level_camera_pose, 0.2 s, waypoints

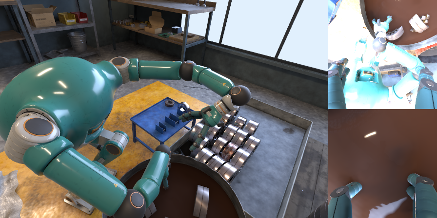R 26 843 493, 0 100 -1, -47 1 88, 49, tips 0 -34 146, 12 33 146, -12 32 146. L 115 476 491, -70 70 -9, 13 1 -99, 126, tips 0 82 141, 12 -81 143, -12 -81 143. Base. Camera 1114, 3 60 80, 100 -5 0
R507711373500600499453501588049t500500500i500500500m500500500 L529619373430570491513501401126t500500500i500500500m500500500 B500500500

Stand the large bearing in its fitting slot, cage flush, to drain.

R505711376500600500442501582049 L529618373429570491513501401126t500501500
